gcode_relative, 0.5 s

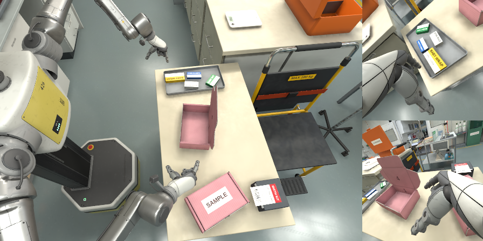R 598 -222 938, 0 77 -64, 100 0 0, 73, tips 9 -10 133, 16 112 134, 6 47 80, -11 44 71. L 527 430 890, -25 0 -97, -97 0 25, 73, tips 9 10 133, 16 -112 135, 7 -47 80, -11 -44 72. Base. Camera 563 -449 1728, 6 48 -88, 99 -11 0

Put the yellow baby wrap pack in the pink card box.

T1 G91 G1 X0.0 Y0.4 Z0.2 A0.0 B0.0 C0.0 S73.5
T2 G91 G1 X-0.2 Y0.4 Z-0.1 A0.0 B0.0 C0.0 S73.2
M100 (base) 81.2 16.9 -0.4
